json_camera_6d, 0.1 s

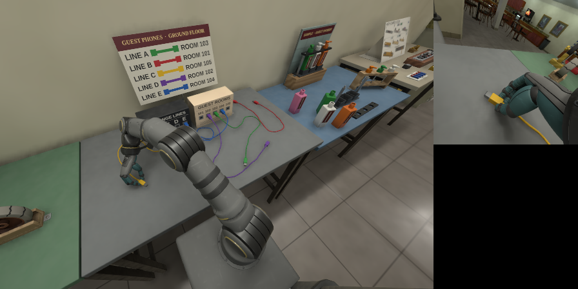R -305 144 624, 25 74 62, -51 65 -57, 8, tips 13 26 105, 18 48 105, 3 45 105. Base. Camera 580, 0 -66 -75
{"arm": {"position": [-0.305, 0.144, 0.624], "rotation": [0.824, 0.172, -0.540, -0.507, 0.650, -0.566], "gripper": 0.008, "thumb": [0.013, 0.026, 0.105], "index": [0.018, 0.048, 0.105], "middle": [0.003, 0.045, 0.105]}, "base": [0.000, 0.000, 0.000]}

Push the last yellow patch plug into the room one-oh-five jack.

{"arm": {"position": [-0.295, 0.118, 0.609], "rotation": [0.777, 0.226, -0.588, -0.582, 0.614, -0.534], "gripper": 0.000, "thumb": [0.014, 0.042, 0.099], "index": [0.017, 0.039, 0.101], "middle": [0.004, 0.039, 0.102]}, "base": [0.000, 0.000, 0.000]}
